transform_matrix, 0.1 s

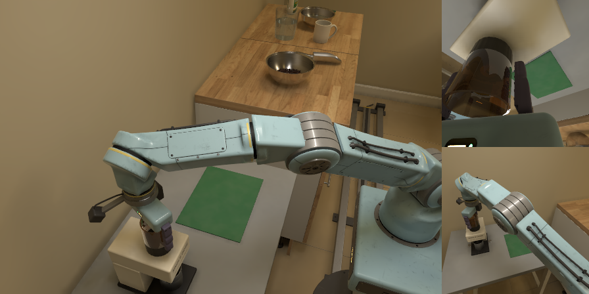R 648 352 211, 0 0 -100, 90 -44 -1, 72. Base. Camera 340 717 813, 27 -71 -65, -94 -35 0
matrix: 0.443 0.896 -0.004 0.648 0.897 -0.443 0.004 0.352 0.002 -0.005 -1.000 0.211; gripper: 0.072
base: 0.000 0.000 0.000

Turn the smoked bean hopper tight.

matrix: 0.014 1.000 -0.006 0.651 1.000 -0.014 0.001 0.367 0.001 -0.006 -1.000 0.211
